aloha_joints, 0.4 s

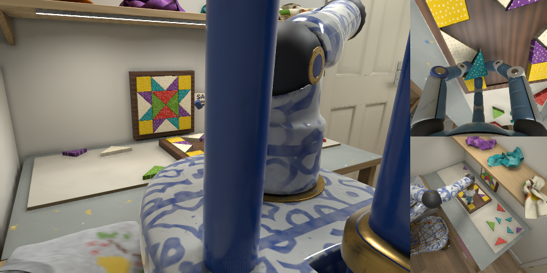R joints 71 73 74 101 -76 72 67, 497 -193 70, 1 0 -100, 75 -66 0, 29, tips 0 -23 146, 20 11 146, -19 11 146. Torso joints 545. Base. Camera -238 275 339, 84 -45 -29, -47 -88 2
[1.237, 1.278, 1.297, 1.764, -1.323, 1.249, 1.174, 0.21, 0.000, -0.023, 0.146, 0.020, 0.011, 0.146, -0.019, 0.011, 0.146, 0.545, 0.000, 0.000, 0.000]

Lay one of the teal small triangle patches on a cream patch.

[1.251, 1.276, 1.284, 1.765, -1.329, 1.242, 1.185, 0.10, 0.000, -0.021, 0.145, 0.017, 0.009, 0.145, -0.017, 0.010, 0.145, 0.545, 0.000, 0.000, 0.000]
